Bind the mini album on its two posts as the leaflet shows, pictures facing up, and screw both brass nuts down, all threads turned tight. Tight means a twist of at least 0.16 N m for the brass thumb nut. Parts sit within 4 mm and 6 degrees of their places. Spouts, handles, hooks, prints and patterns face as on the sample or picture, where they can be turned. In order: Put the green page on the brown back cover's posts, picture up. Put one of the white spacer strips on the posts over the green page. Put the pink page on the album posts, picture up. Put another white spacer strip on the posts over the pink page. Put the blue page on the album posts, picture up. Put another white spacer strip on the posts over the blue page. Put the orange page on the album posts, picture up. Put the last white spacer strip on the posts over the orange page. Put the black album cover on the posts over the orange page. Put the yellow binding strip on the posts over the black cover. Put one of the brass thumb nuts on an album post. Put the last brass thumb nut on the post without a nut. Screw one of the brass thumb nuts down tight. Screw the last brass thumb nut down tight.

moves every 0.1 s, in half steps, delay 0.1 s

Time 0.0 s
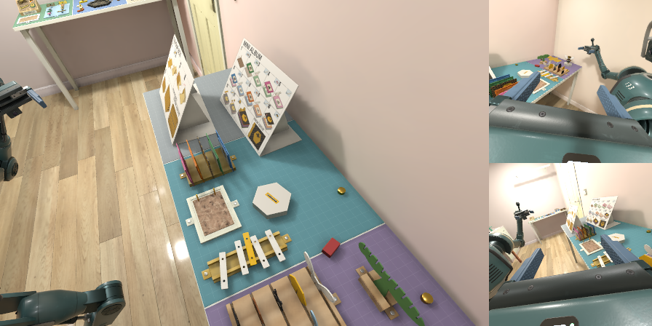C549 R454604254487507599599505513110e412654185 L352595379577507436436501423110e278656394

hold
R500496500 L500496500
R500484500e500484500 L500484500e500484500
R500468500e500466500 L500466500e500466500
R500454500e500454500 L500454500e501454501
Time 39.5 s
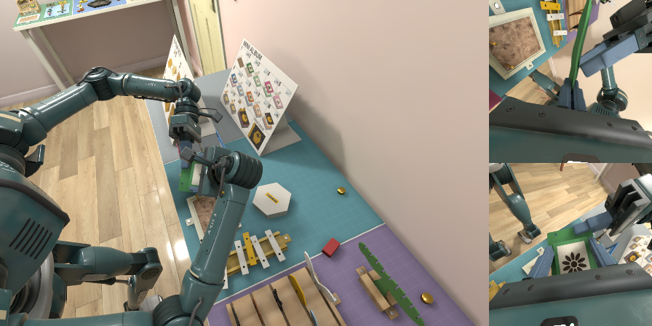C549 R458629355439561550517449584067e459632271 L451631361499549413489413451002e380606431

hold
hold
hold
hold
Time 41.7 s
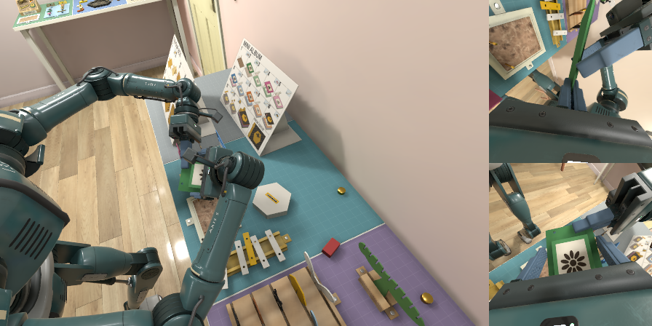C549 R459631356438561550517449584094e459632272 L451631361499549413489413451002e380606431

hold
hold
R501498499500500500497
R500496497500500500509
hold
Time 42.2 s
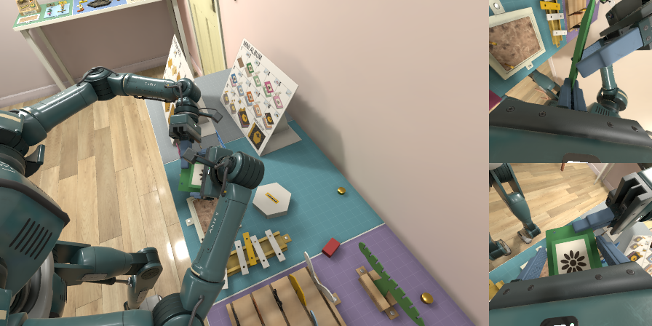C549 R459631356439561550517449584094e459632272 L451631360499549413489413451002e380606431

hold
hold
hold
hold
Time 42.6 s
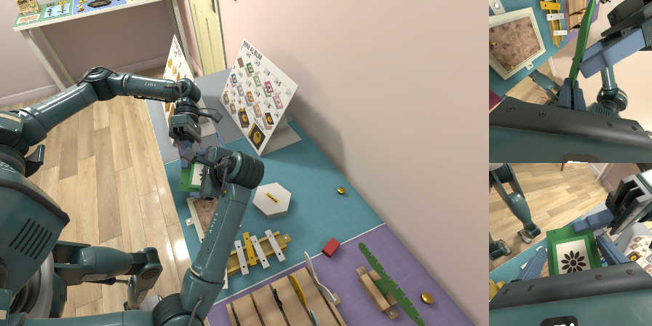C549 R459631355438561550517449584094e459632272 L451631361499549413489413451002e380606431

R501502501
R500504503
R500504503
hold
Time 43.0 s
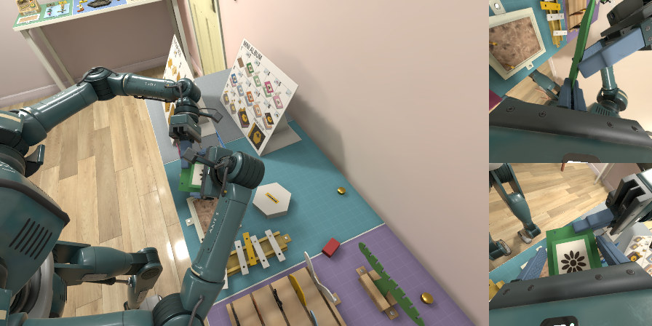C549 R459631356438561549517449584094e459632272 L451631361499549413489413451002e380606431

hold
hold
L500500500500500500524
hold
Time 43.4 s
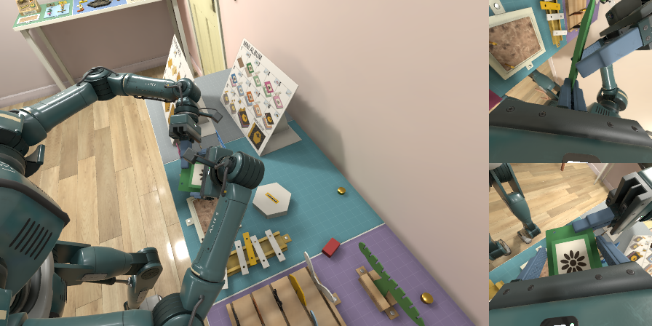C549 R459631356439561550517449584094e459632272 L451631361499549413489413451002e380606431

hold
R500500500501500501497
R500500500500500500509
hold
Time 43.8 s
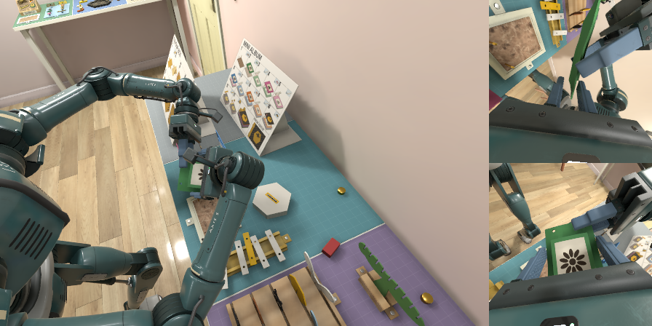C549 R459631356438561550517448584093e459632272 L451631361499549413489413451026e380606431

R500500500500500500500
hold
hold
hold
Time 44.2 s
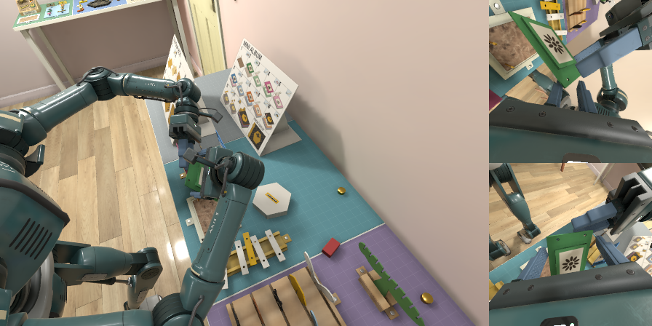C549 R459631356438561550517448584092e459632272 L451631361499549413489413451026e380606431

hold
hold
hold
hold
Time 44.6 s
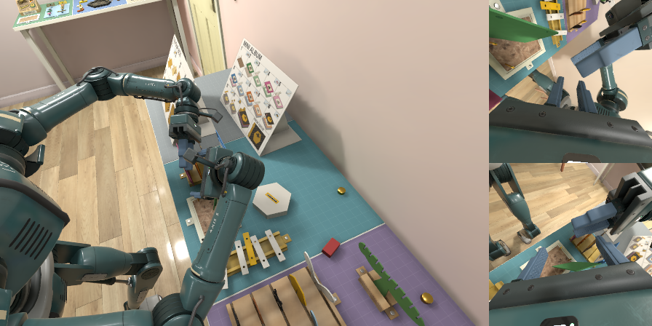C549 R459631356438561550517448584092e459632272 L451631361499549413489413451026e380606431

hold
hold
hold
hold
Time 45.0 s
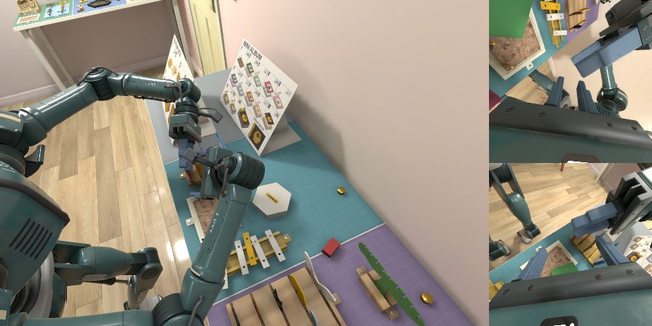C549 R459631356438561550517448584092e459632272 L451631361499549413489413451026e380606431

hold
hold
R500500500500500500515 L501488523
L502474545500502497500
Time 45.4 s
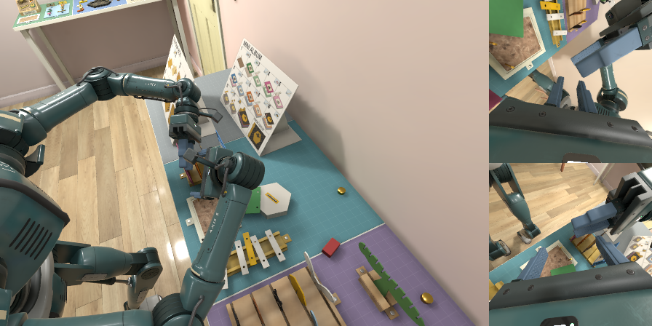C549 R459631356438561550517448584092e459632272 L451631361499549413489413451026e380606431

L501466561501508490500
R500502500499500499500 L501468561502514480500
R508508497496500493500 L500478547505518474500
R515514492490502488500 L499488527505522472500
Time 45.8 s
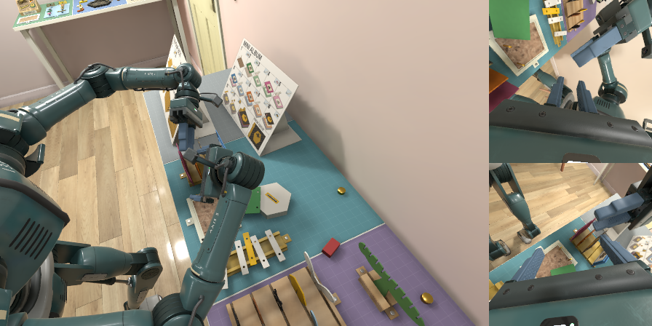C549 R459631356438561550517449584107e459632272 L451625372498550413480415451026e378604432

R524522489485504481500 L499496516503524470500
R529528489482504475500 L499500510503522470500
R529532492479504472500e514470494 L500500508503522470500
R529534492478504471500e515464492 L500500508505522472500
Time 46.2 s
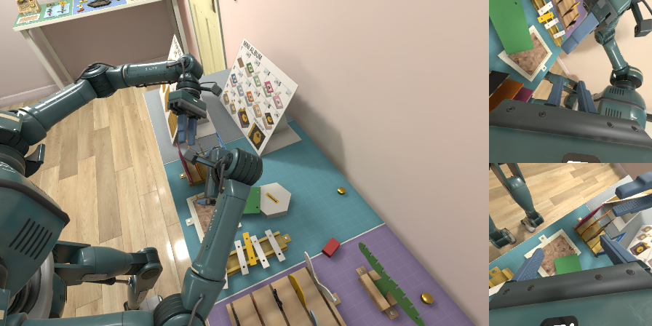C549 R463636354448573544512455589107e461629271 L451623376495553415455423454026e379604432

R530536495478506471500e513466498 L502500510505522472500
R530536498479506472500e506478508 L500500511503522470500
R527538503479504472500 L499500510505522469500
R526540508478504471500 L499500510505522469500
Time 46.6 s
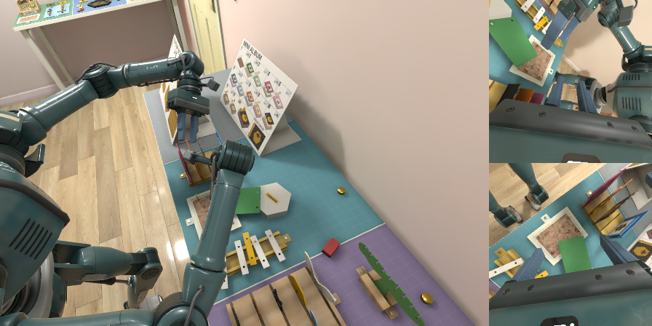C549 R469643353466589532508468595107e463623271 L451623379493557418433437462026e381604431

R523544513478504471500 L502500510503522470500
R519546518479504472500 L502500510505522472500
R518546522479504472500 L502500510505522472500
R518546525479504472500 L500498508503524470500
